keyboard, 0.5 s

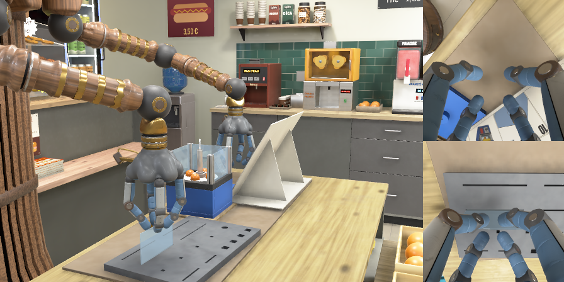R -134 386 1050, -1 100 0, 96 1 28, 26, tips 0 -22 179, 23 0 178, 0 23 179, -23 0 179. L 91 406 1795, 0 100 0, 41 0 91, 54, tips 0 36 179, 37 0 179, 0 -37 179, -36 0 179. Base. Camera 493, 0 18 98, 100 1 0

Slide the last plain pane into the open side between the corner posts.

R> f12
